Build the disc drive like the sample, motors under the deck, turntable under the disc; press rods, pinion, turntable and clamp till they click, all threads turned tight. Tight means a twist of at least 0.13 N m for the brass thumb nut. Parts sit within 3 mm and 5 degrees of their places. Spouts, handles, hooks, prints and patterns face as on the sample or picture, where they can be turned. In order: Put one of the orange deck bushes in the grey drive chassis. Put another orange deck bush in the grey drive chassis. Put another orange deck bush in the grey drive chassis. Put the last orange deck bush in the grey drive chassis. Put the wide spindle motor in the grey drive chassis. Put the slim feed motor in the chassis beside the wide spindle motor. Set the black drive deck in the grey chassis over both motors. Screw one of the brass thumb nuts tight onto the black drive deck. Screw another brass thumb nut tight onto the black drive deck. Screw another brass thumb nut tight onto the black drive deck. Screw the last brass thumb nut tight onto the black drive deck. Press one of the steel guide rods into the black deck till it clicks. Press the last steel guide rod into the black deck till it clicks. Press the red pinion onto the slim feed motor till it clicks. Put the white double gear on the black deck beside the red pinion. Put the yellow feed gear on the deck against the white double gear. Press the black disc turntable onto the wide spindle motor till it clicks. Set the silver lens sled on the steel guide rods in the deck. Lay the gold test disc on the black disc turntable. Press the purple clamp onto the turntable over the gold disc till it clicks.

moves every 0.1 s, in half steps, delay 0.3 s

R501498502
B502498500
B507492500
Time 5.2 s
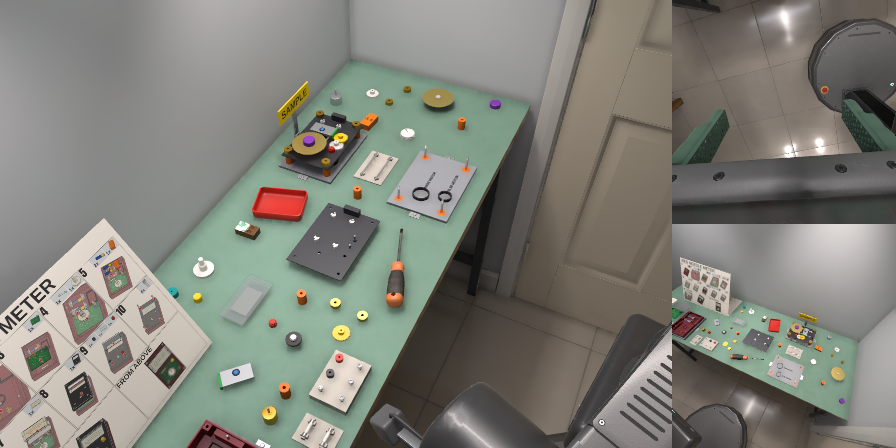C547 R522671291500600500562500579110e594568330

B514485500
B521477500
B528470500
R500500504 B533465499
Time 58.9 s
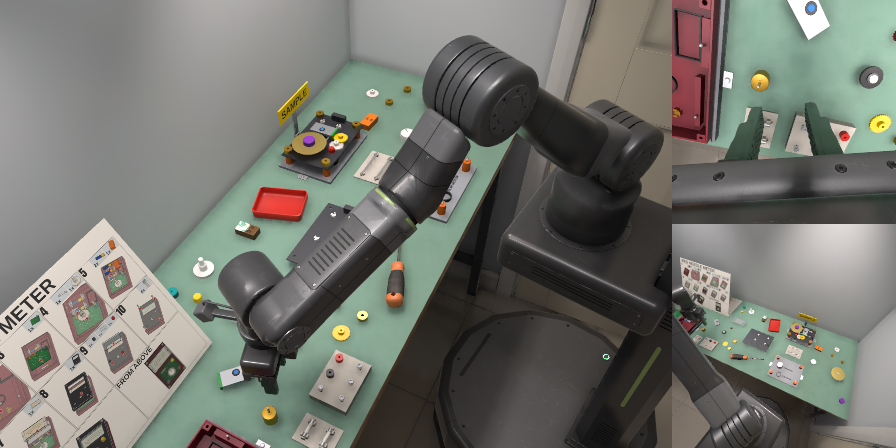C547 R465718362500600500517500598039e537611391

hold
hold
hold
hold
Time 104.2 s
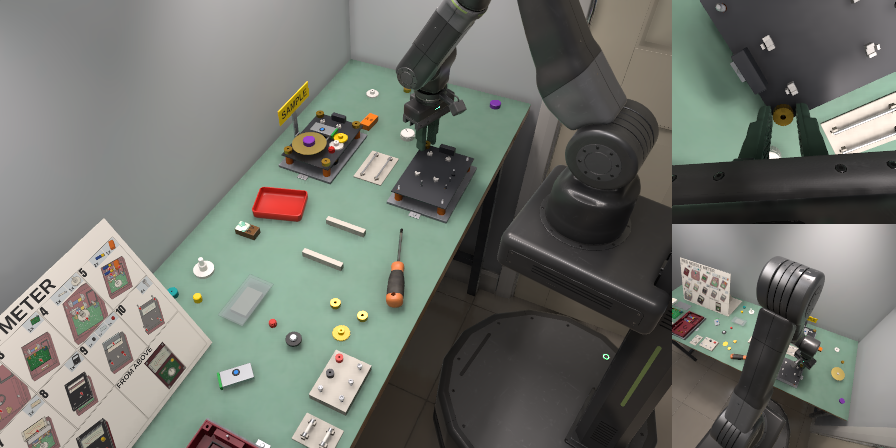C547 R544728515500600500420500440023e559584482

R502500499500610500500
R502500499500610500493
R502500499500608500504
R502500499500608500500
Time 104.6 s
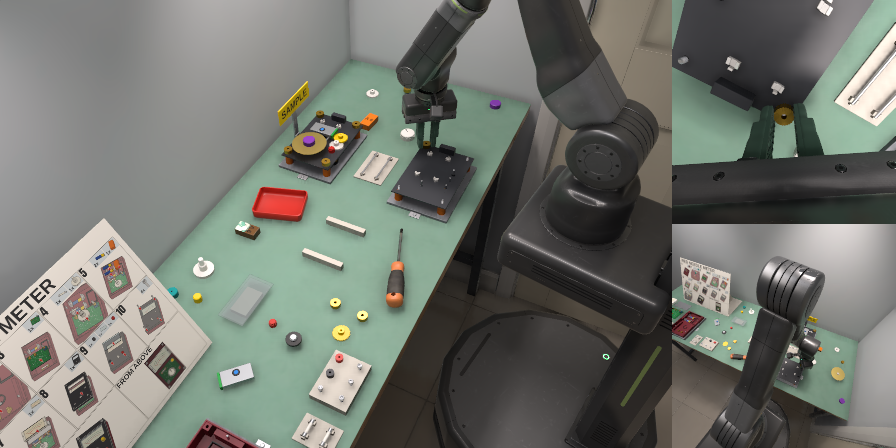C547 R543728515500600500401500510018e559584482

R502500499500610500500
R502500499500610500500
R502500499500608500500
R501500497500608500500
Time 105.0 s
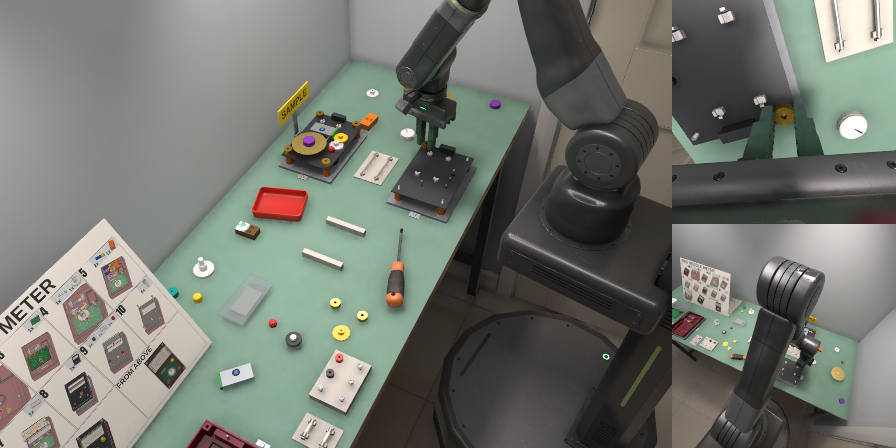C547 R543728515500600500440500580018e559584482

R501500497500610500500
R503500496500610500500
R503500496500610500500
R503500496500608500500
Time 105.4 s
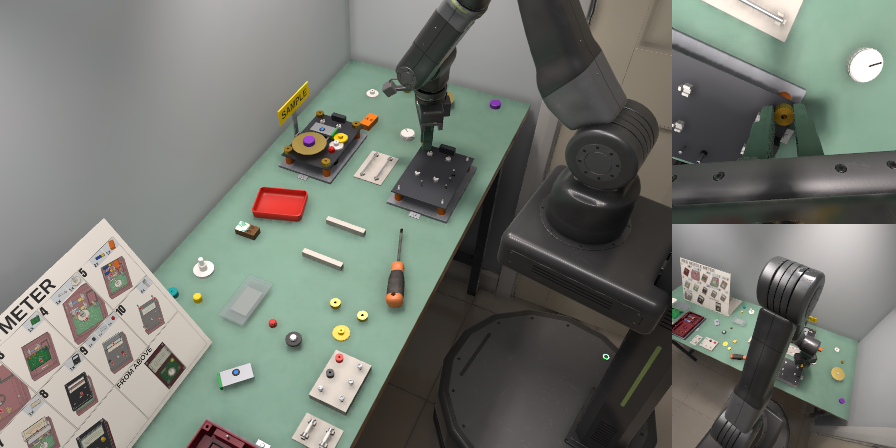C547 R543728515500600500518500598018e559585482

R503500496500608500500
R503500496500610500500
R503500496500610500500
R501500497498608501500
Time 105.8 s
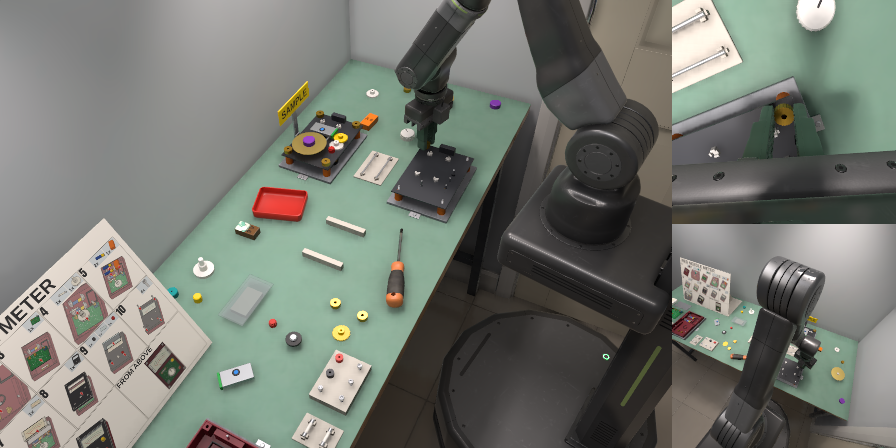C547 R543728515500600500585500553018e559584482

R501500497498608501500
R501500497500610500500
R501500497500610500500
R501500497500610500500
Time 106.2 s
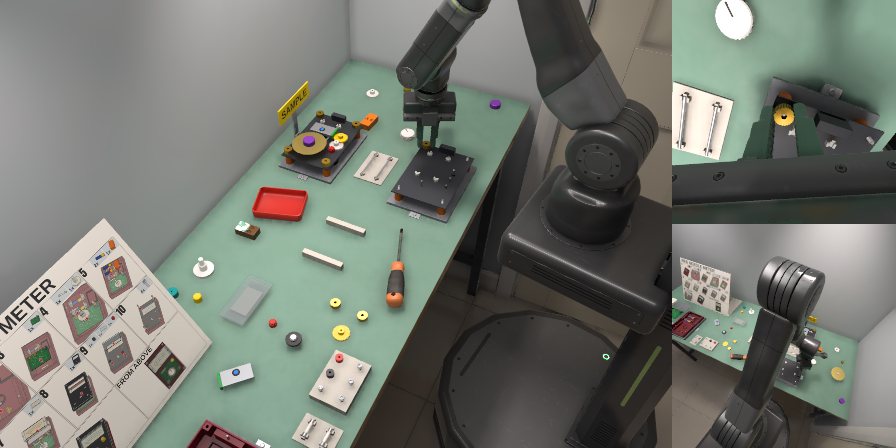C547 R544728515500600500596500473018e559585482

R501500497500608500500
R501500497500608500500
R501500497500610500500
R501500497500610500500
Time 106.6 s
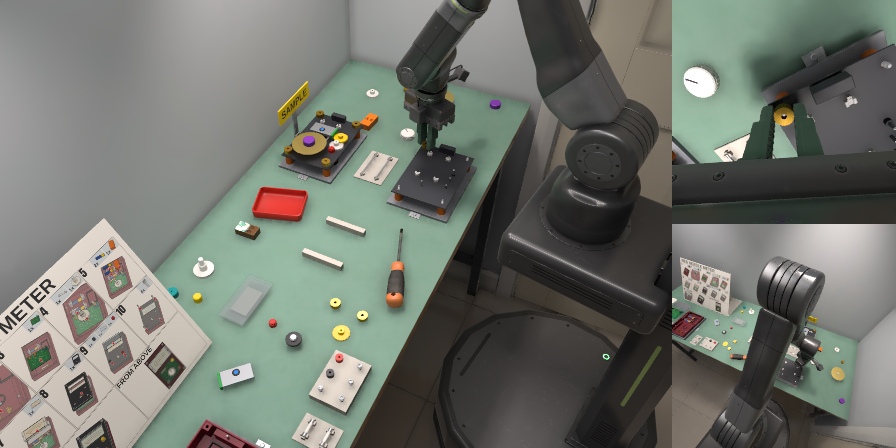C547 R544728515500600500545500411018e559585482

R501500497500602500500
R501500497501562502500
R501500497501522502500
R501500497500504500500
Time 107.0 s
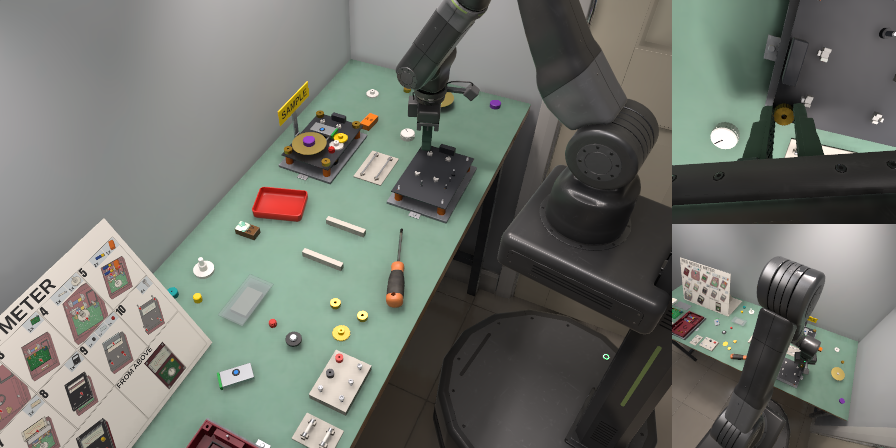C547 R544728515500600500467500406018e559585482

hold
R501500497500498500510
R501500497500494500505
R501500497500482500500
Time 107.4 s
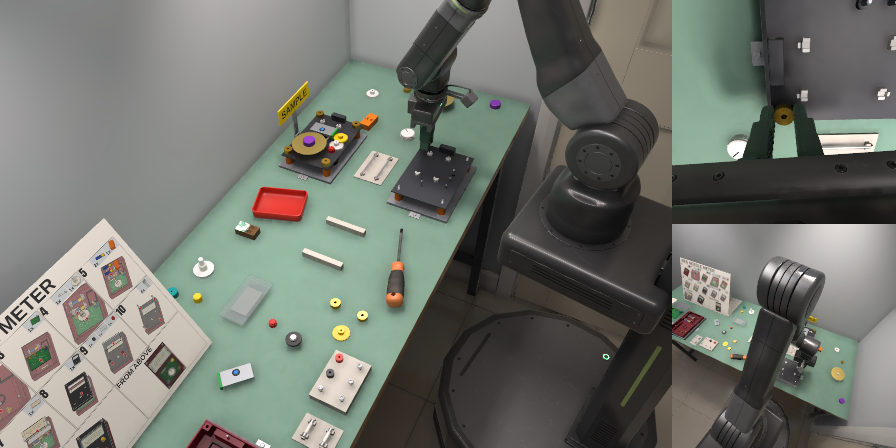C547 R544728515500600500457500410018e559585482

R501500497500444500500
R501500497500408500500
R500498500500394500500
R500498500500392500500
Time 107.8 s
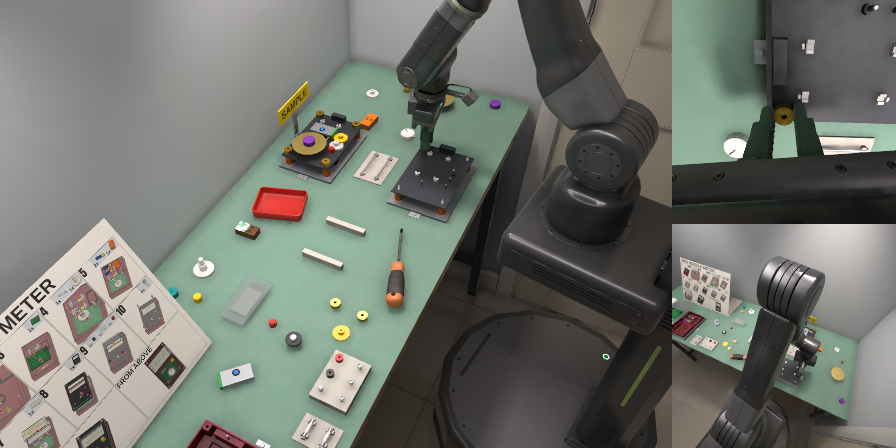C547 R544729515500600500476500403026e559585482

R502498499500390500500
R502498499500390500500
R502498499500392500500
R502500499500392500500
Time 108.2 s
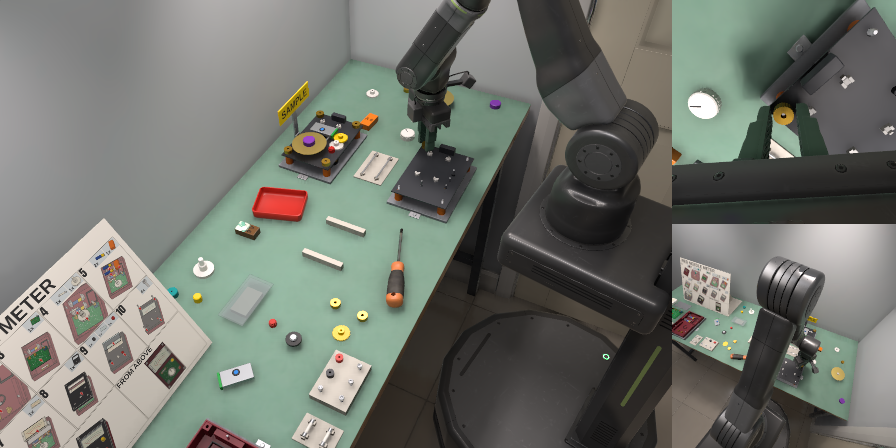C547 R543729515500600500555500416023e559585482

R501500497500390500500
R501498497500390500500
R502498499500390500500
R502500499500392500500
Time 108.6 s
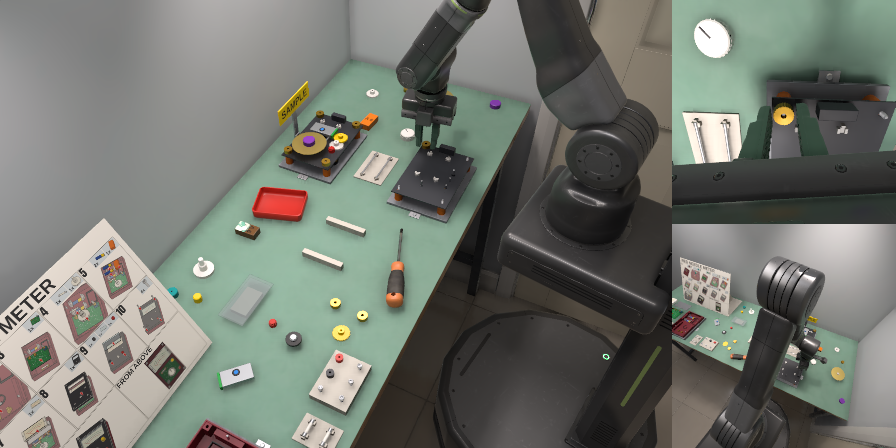C547 R544729515500600500599500484023e559585482

R502500499500392500500
R502498499500390500500
R502498499500390500500
R500498500500392500500
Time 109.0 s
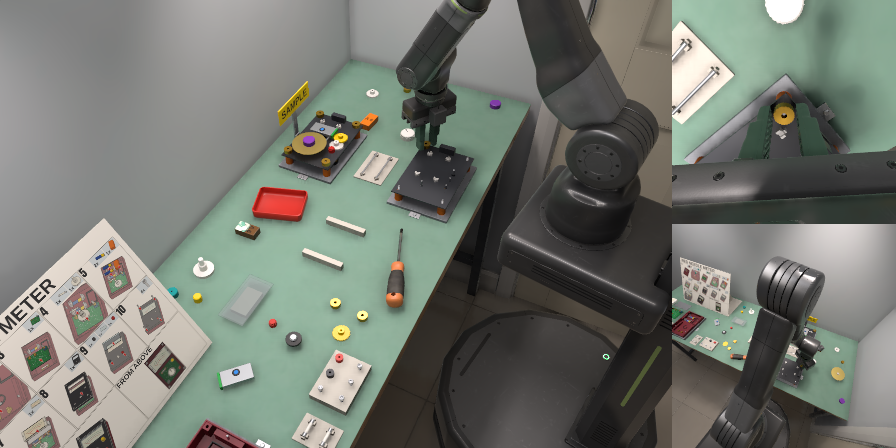C547 R544729515500600500579500561023e559585482

R499500498500392500500
R501500497500390500500
R502498499500390500500
R502498499500392500500
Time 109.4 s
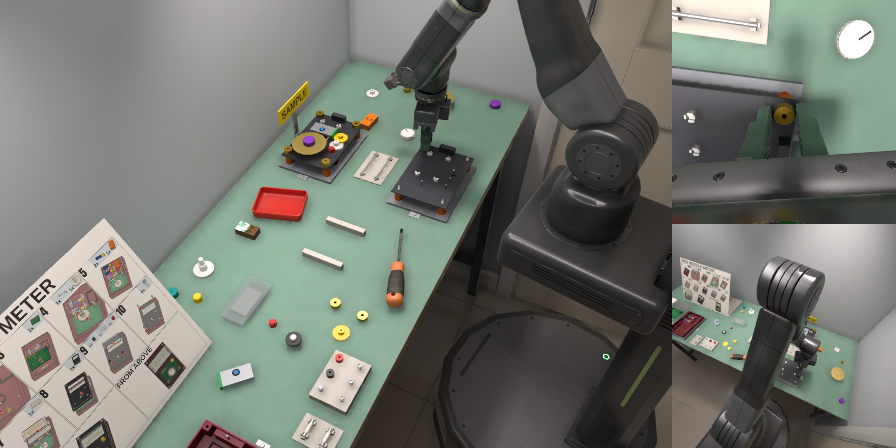C547 R543729515500600500508500600023e559585482

R502498499500392500500
R502500499500390500500
R502500499501390502500
R502498499501392502500
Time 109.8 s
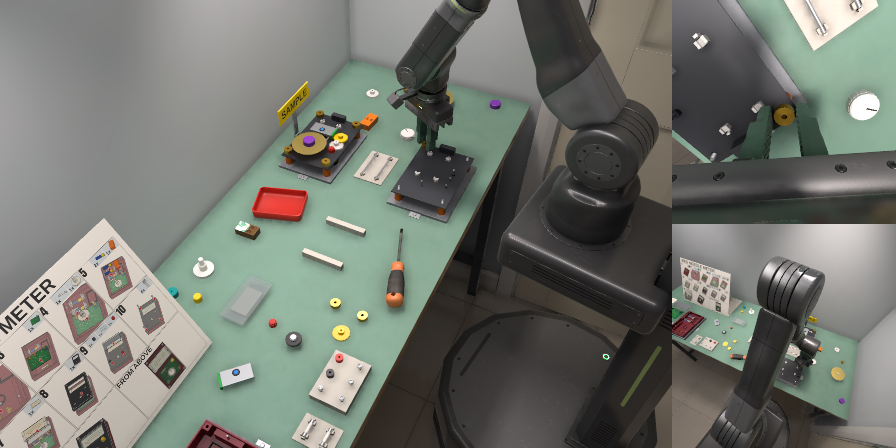C547 R543728515500600500432500573023e559585482

R502498499500392500500
R501498497500390500500
R501500497500390500500
R502498499500400500490
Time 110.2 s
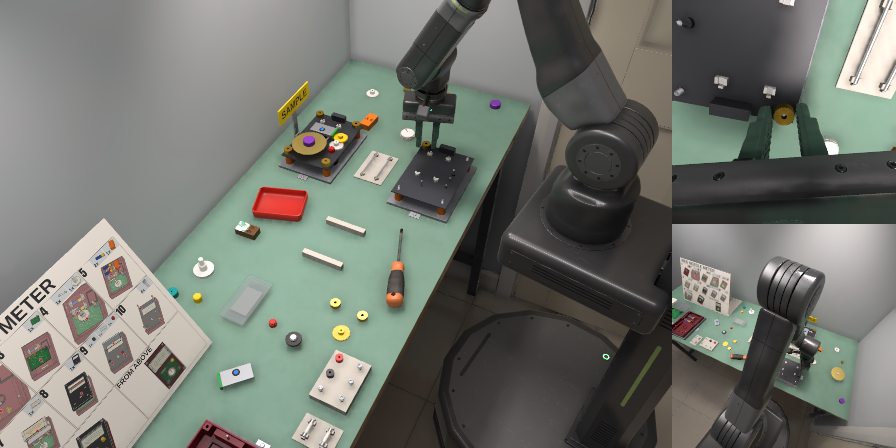C547 R544728515500600500400500499023e559585482

R502498499500442500500
R502498499500494500500
R502500499500550500500
R502500499500590500500
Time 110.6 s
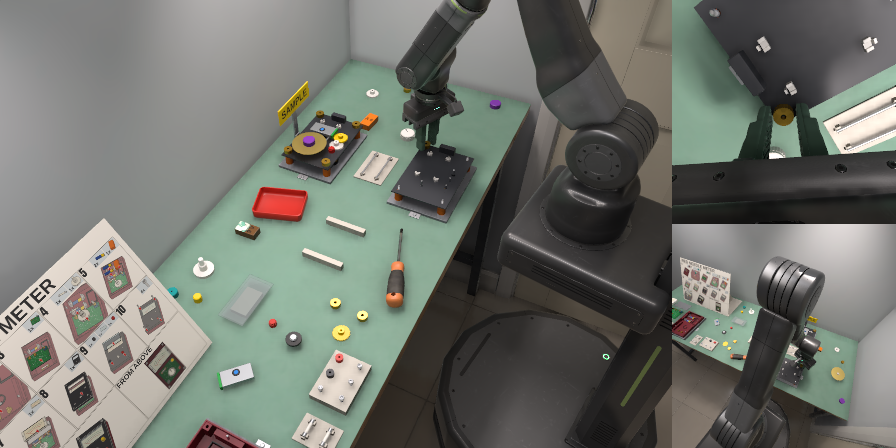C547 R544728515500600500422500437023e559585482

R501500497501606502500
R502500499500610500500
R502500499500610500493
R502500499500610500504
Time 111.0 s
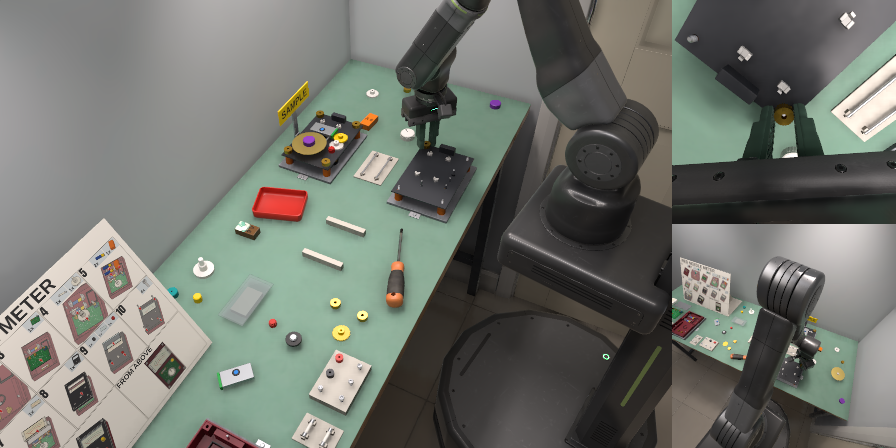C547 R544728515500600500401500489018e559585482

R502500499500608500500
R502500499500608500500
R502500499500610500500
R502500499500610500500
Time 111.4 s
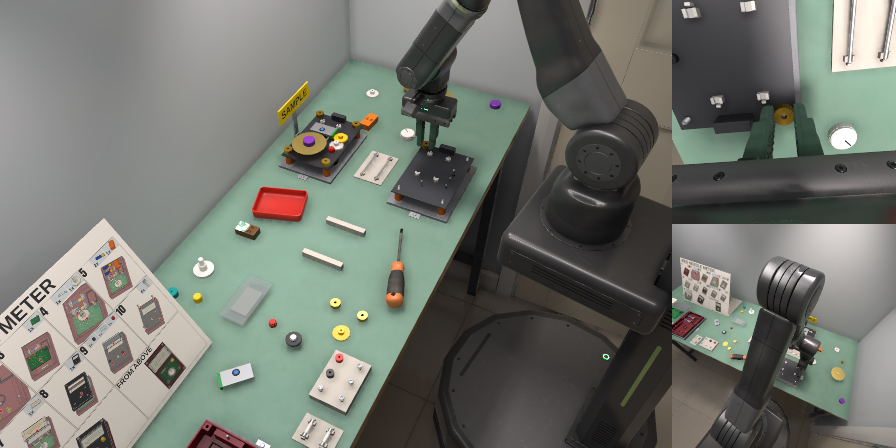C547 R543728515500600500425500566018e559585482

R502500499500608500500
R503500496500608500500
R503500496500610500500
R503500496500610500500
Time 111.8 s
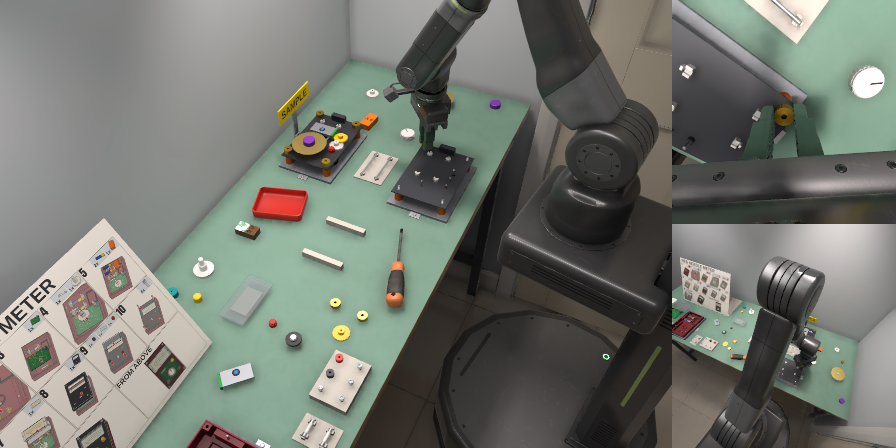C547 R543729515500600500497500600018e559585482

R503500496500610500500
R503500496498610501500
R503500496498608501500
R503500496500608500500
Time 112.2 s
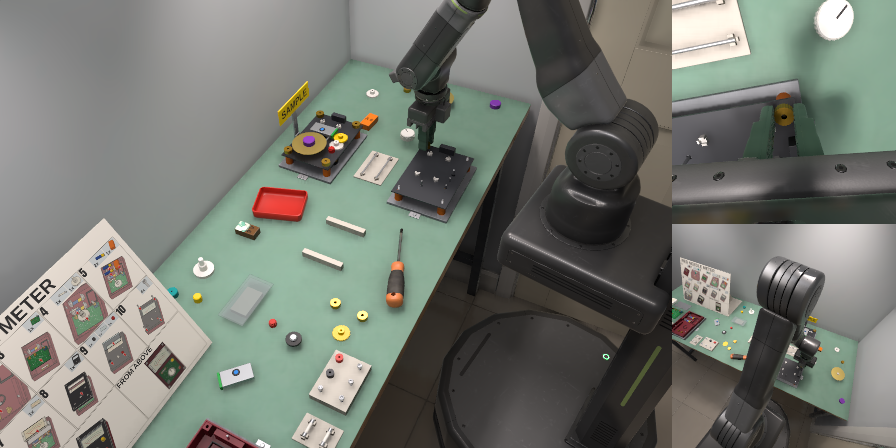C547 R543729515500600501572500569018e559585482

R501500497500610500500
R501500497498610501500
R501500497498608501500
R501500497500608500500
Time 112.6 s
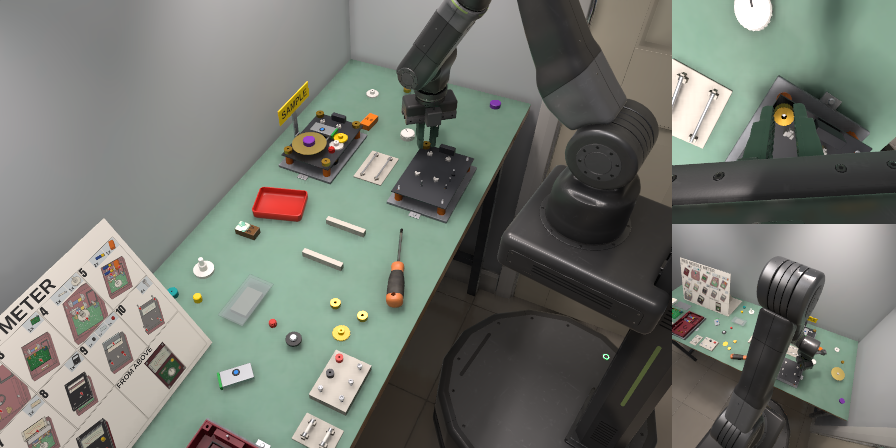C547 R544729515500600501600500494018e559585482

R501500497500610500500
R501500497500610500500
R501500497500608500500
R501500497500608500500
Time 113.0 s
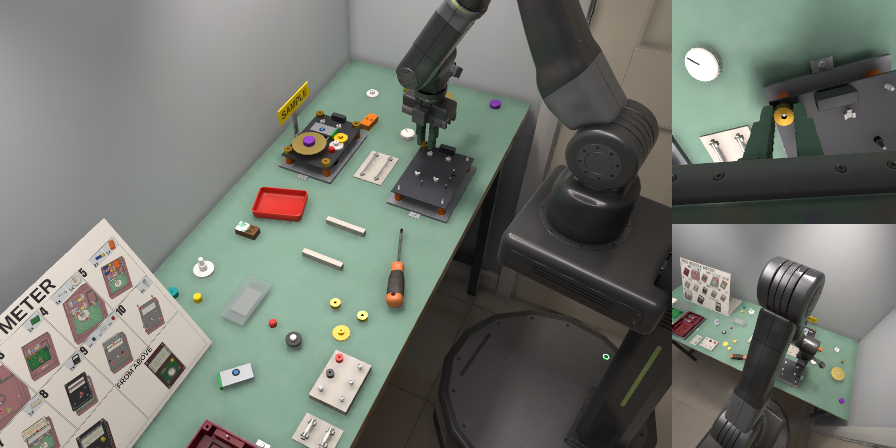C547 R544729515500600500563500422018e559585482

R501500497501610502500
R501500497501602502500
R501500497500564500500
hold
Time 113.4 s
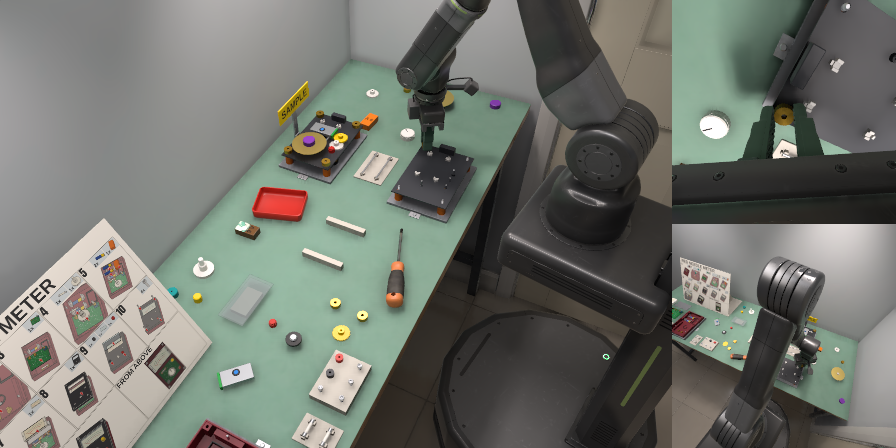C547 R544729515500600500485500401018e559585482

hold
hold
R501500497500494500510
R501500497500482500505
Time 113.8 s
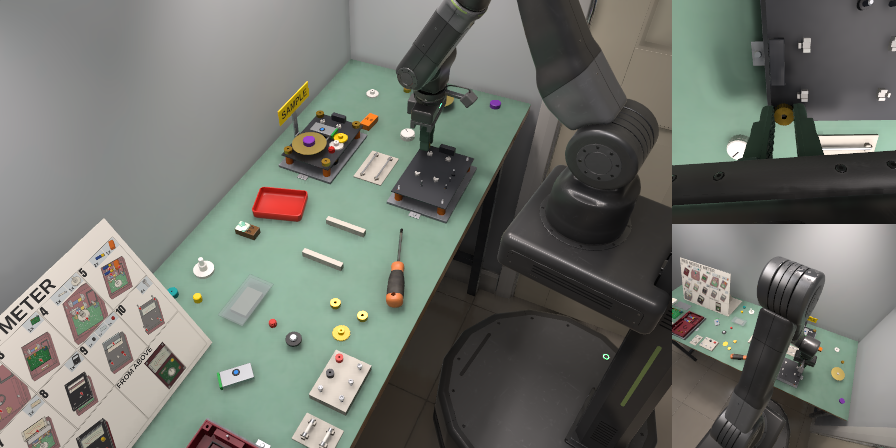C547 R544729515500600500458500409018e559585482

R501500497500446500500
R501500497500410500500
R499498498500394500500
R500498500500390500500
R502500499500390500500
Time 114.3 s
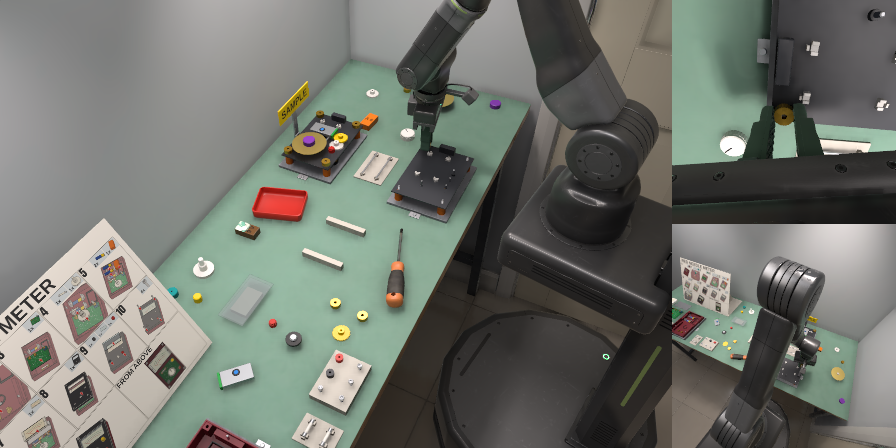C547 R544729515500600500486500401023e559585482

R502500499500390500500
R502498499500390500500
R502498499500392500500
R502500499500392500500
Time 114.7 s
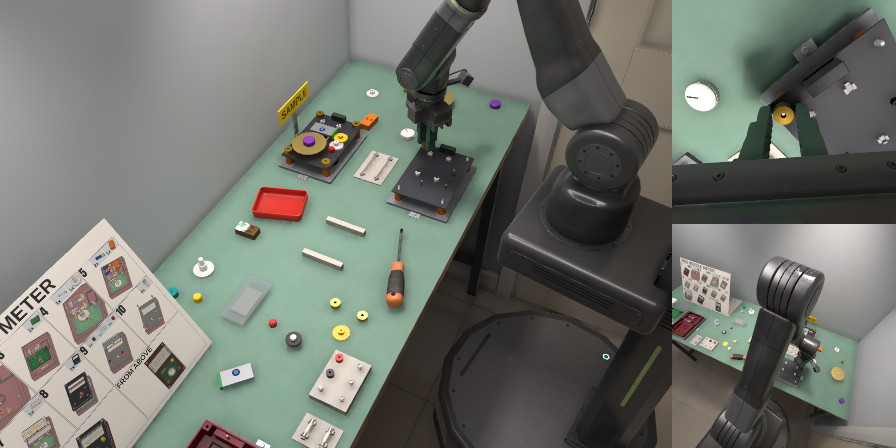C547 R543729515500600500563500423023e559585482

R502500499500390500500
R502498499500390500500
R502498499500392500500
R502498499500392500500
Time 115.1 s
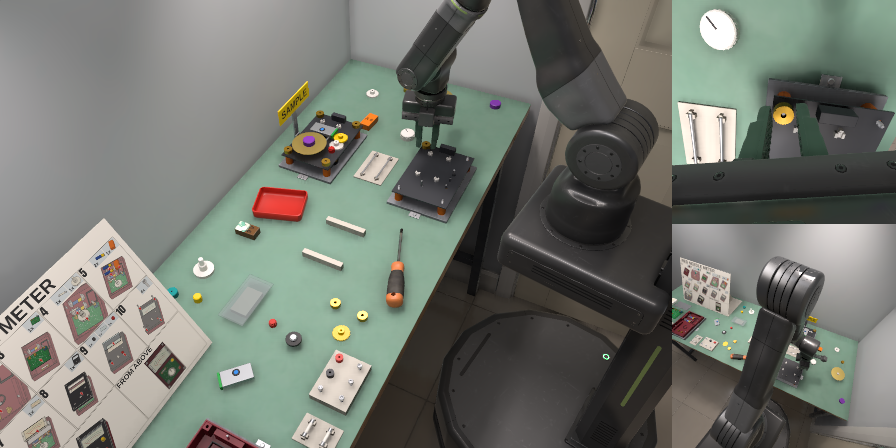C547 R544729515500600500600500494023e559585482

R499500498500390500500
R499500498500390500500
R502498499500392500500
R502498499500392500500
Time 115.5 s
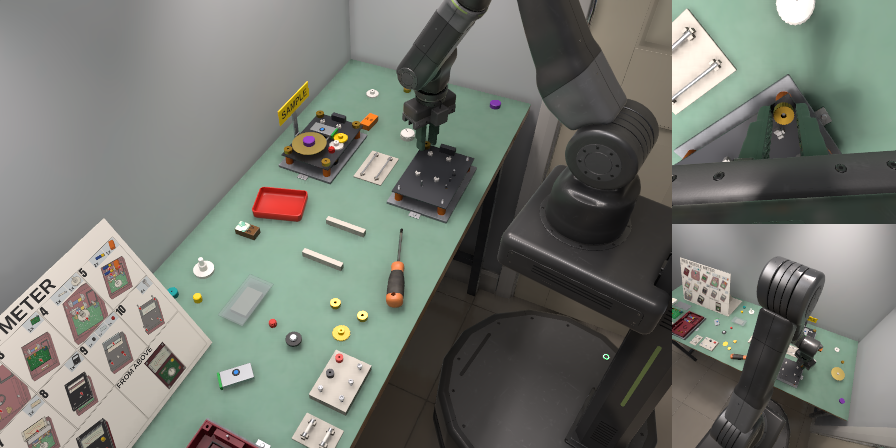C547 R544729515500600500572500570023e559585482

R502498499500390500500
R502500499500390500500
R502500499500392500500
R502498499500392500500
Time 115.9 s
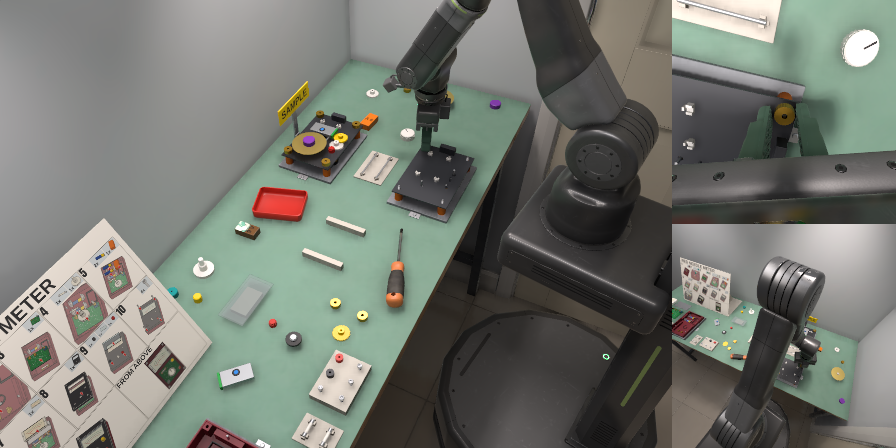C547 R543729515500600500497500600023e559585482

R502498499502390499500
R502500499503390501500
R501500497500390500500
R502498499500392500500
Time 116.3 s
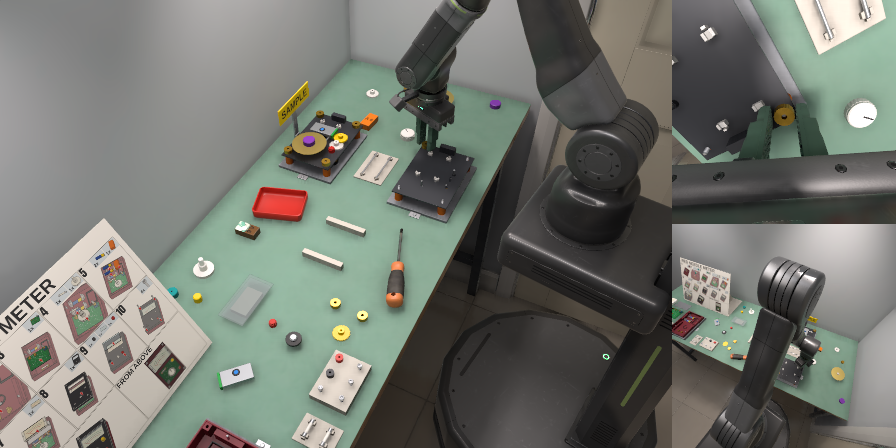C547 R543729515500600500424500566023e559585482

R502498499500392500500
R502498499500390500500
R501500497500398500477
R501500497500442500500
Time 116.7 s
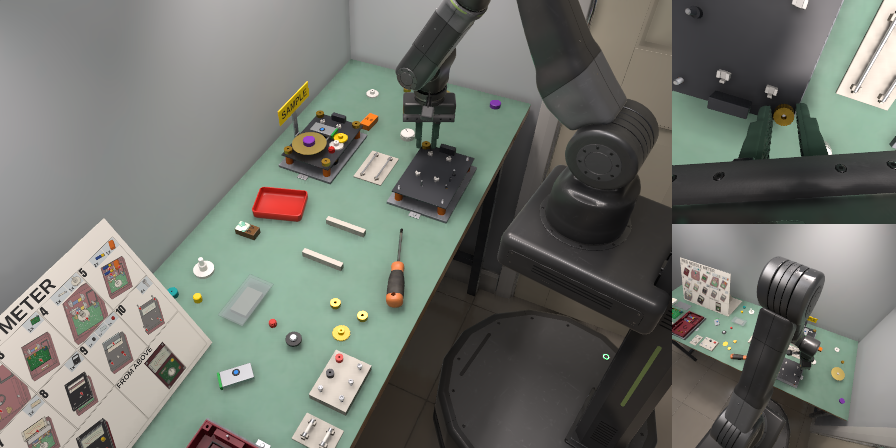C547 R543729515500600500401500489023e559585482

R502498499500496500500
R502498499500548500500
R500498500501586502500
R500498500501602502500
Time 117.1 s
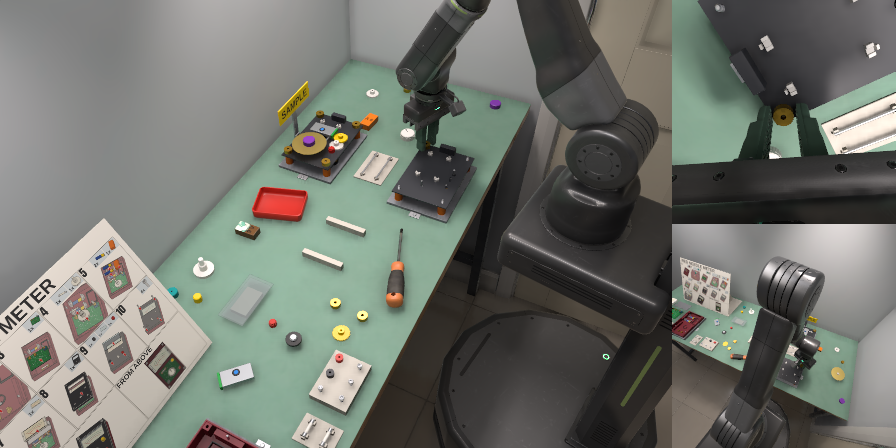C547 R544729515500600500422500437018e559585482

R502498499500606500500
R502498499500606500500
R502498499500604500500
R502498499500604500500
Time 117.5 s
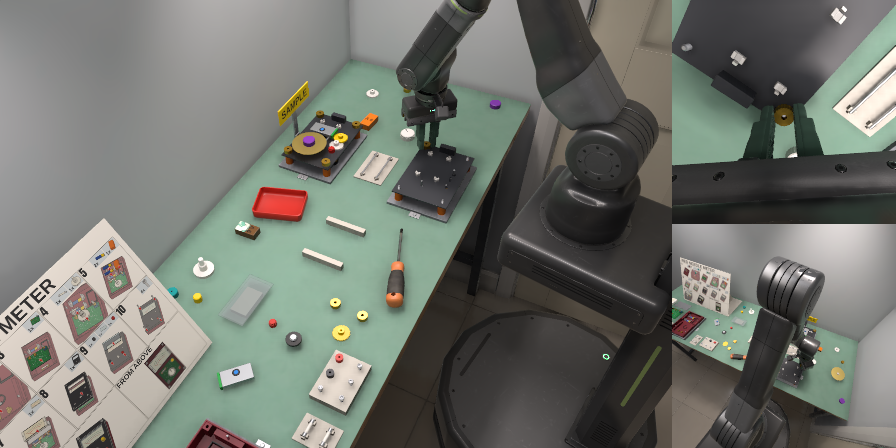C547 R544729515500600500400500496017e559585482

R502498499500604500500
R502498499500604500500
R502498499500604500500
R502498499500606500500
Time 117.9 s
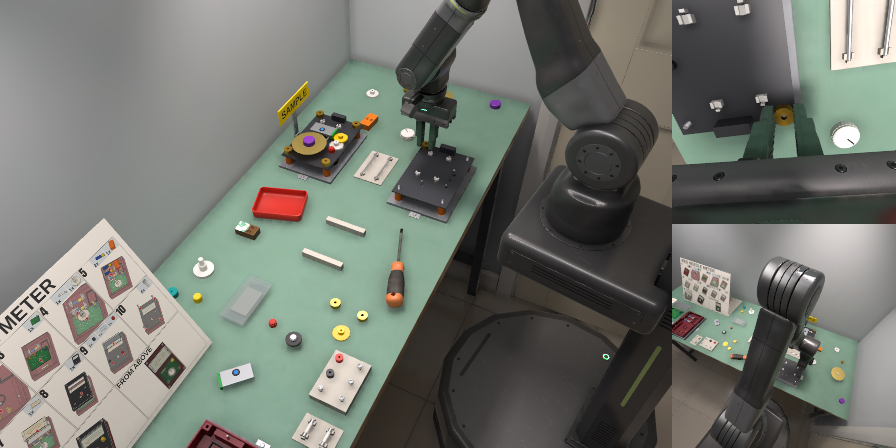C547 R543729515500600500427500568017e559585482

R504498498500606500500
R503498496500604500500
R503498496500604500500
R503498496500606500500
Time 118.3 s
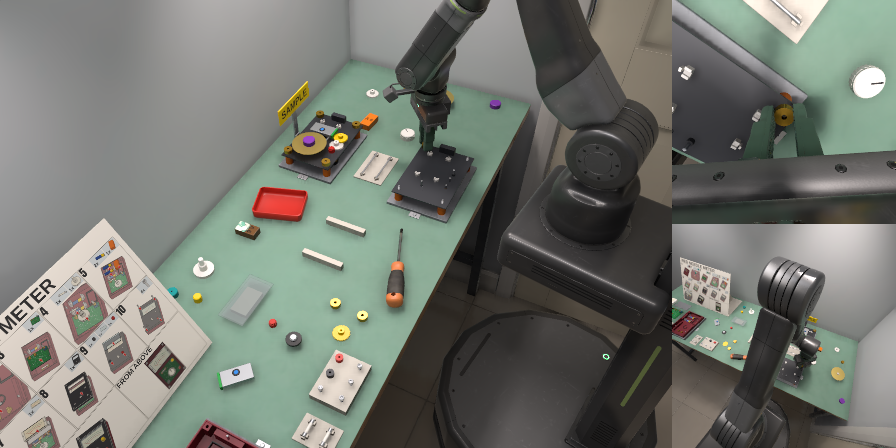C547 R543729515500600500498500600017e559585482

R501498497500606500500
R501498497500606500500
R501498497500606500500
R500498500500606500500
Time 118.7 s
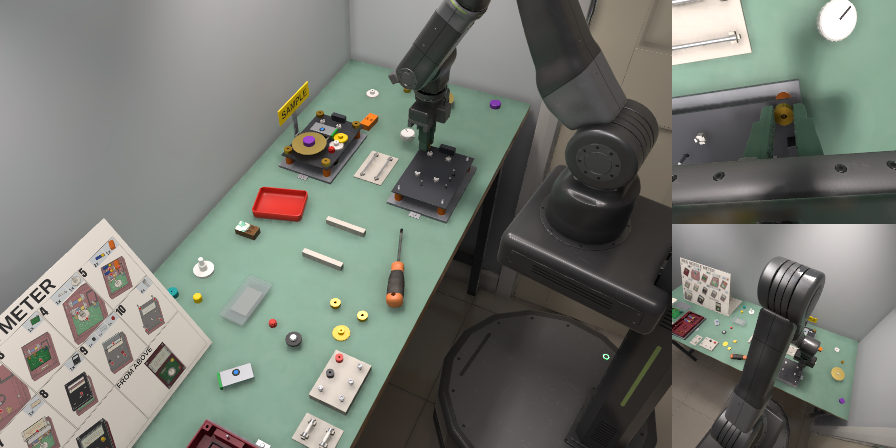C547 R544729515500600500569500572017e559585482

R500498500501606502500
R502498499501608502500
R501498497500608500500
R502498499500606500500
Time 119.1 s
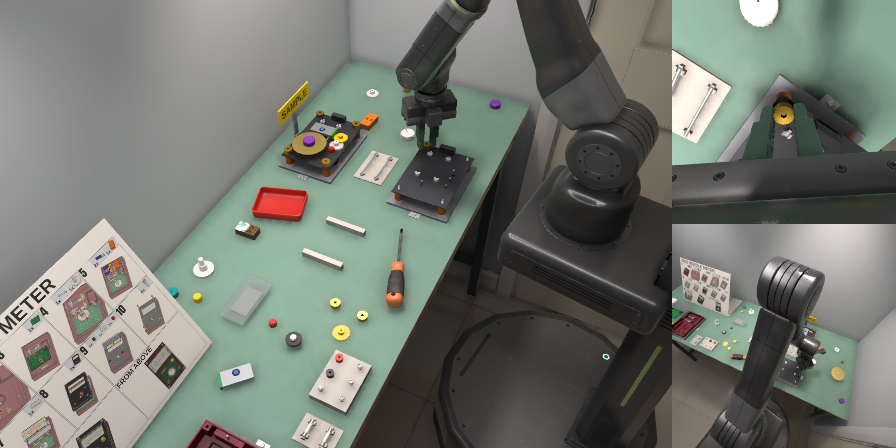C547 R543729515501600500600499502018e559585482

R502498499500606500500
R502498499500606500500
R501498497500600500500
R501500497500564500500
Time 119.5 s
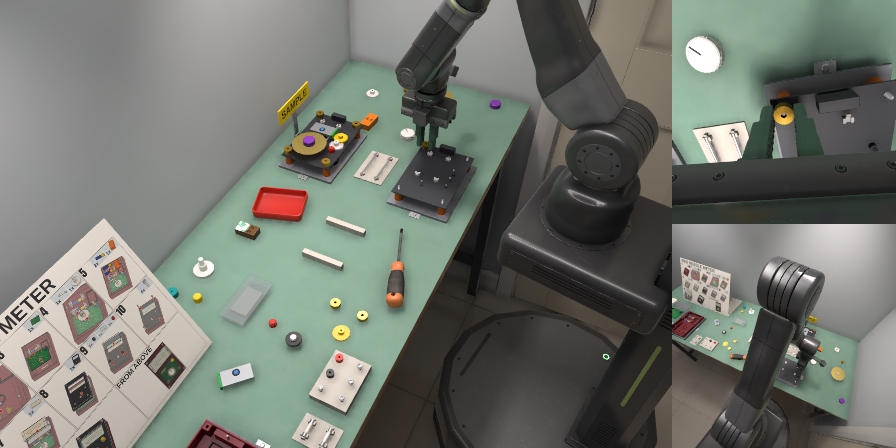C547 R543729515500600500571500430018e559585482

hold
R504500498
hold
R504500498500502500510
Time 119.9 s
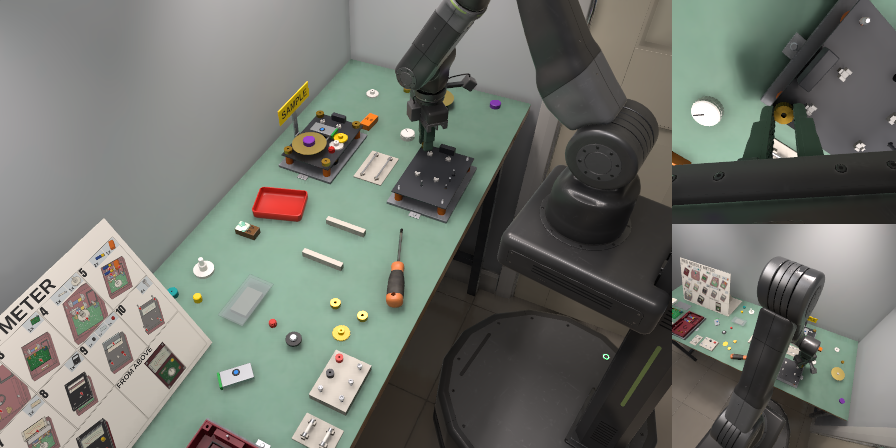C547 R543729515500600500522500402017e559585482

R504500498500502500509
R504500498500500500500
hold
hold
hold
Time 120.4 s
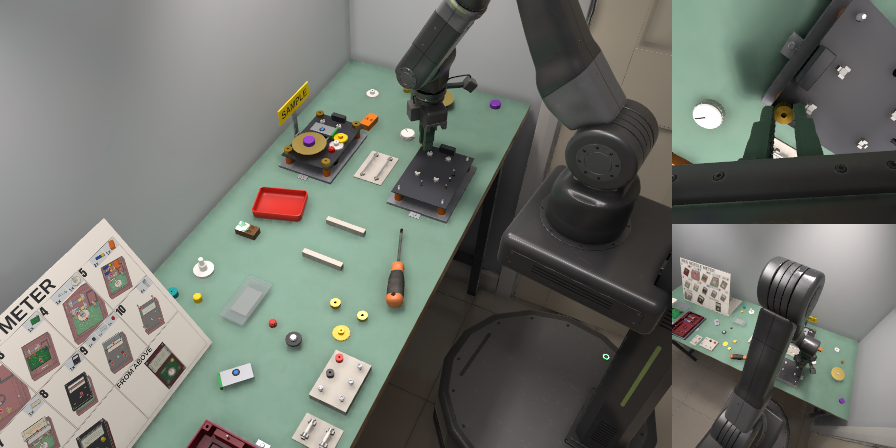C547 R543729515500600500521500402027e559585482

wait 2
R502486499
R501474502
R501470515500494500500
R498476534500486500500
R497482563501470502500
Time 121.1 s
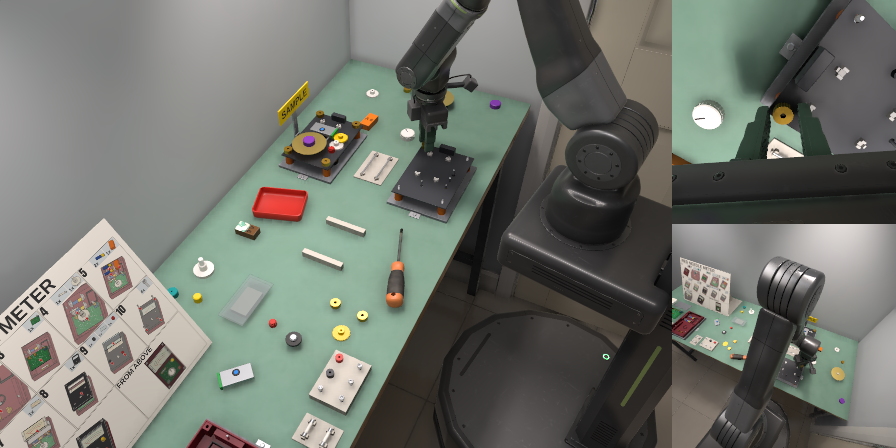C547 R544727515500600500521500402026e561583481

R495488588500454500507
R494494605500444500500
R493498612502438499500
R494498613502434499500
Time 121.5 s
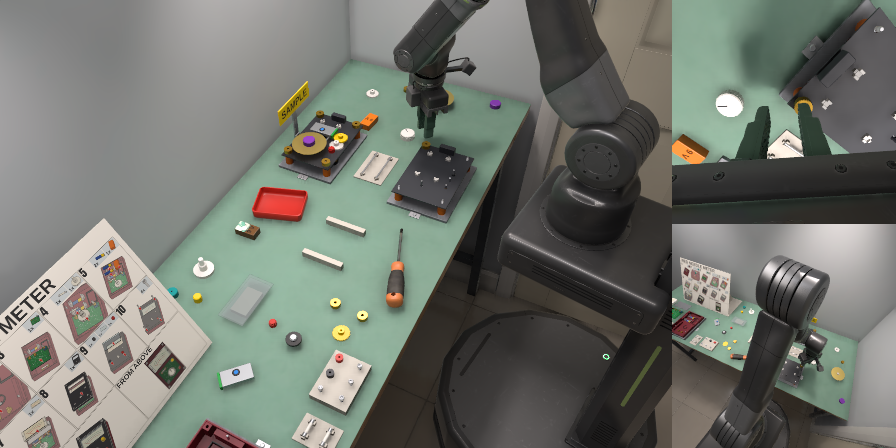C547 R543722525500600500537500407026e564584486

R493498612500434500500
R495500611501434502500
R495502611501434502500
R494508605502436499500
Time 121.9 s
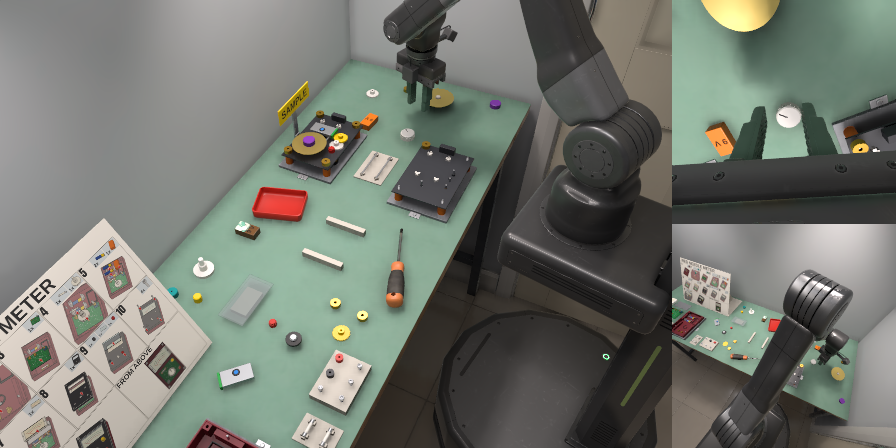C547 R541722550500600500576499435033e564592499

R494518596502436499500
R495528573503444501500
R497534550501456502500
R498528525500474500500
